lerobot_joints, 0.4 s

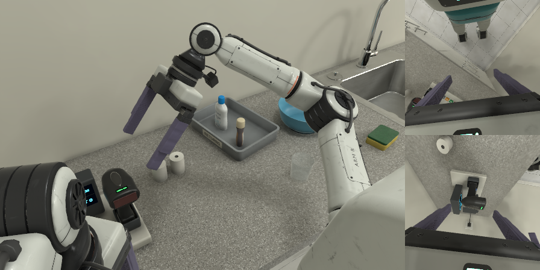R joints -25 107 52 83 127 -84 -34, 488 -402 265, 45 46 -76, -71 70 0, 128. L joints 141 2 -102 71 142 -99 67, 371 -36 274, 0 0 -100, 0 100 0, 128. Torso joints 318. Camera 212 67 708, 22 -75 -62, -97 -26 -3
{"right_j1.pos": -25.1, "right_j2.pos": 107.0, "right_j3.pos": 52.2, "right_j4.pos": 82.5, "right_j5.pos": 127.5, "right_j6.pos": -84.3, "right_j7.pos": -34.0, "right_grip.pos": 100, "left_j1.pos": 141.5, "left_j2.pos": 1.7, "left_j3.pos": -102.4, "left_j4.pos": 71.0, "left_j5.pos": 141.7, "left_j6.pos": -98.6, "left_j7.pos": 67.4, "left_grip.pos": 100, "t1.pos": 317.7}

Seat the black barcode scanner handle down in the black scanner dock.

{"done": true}
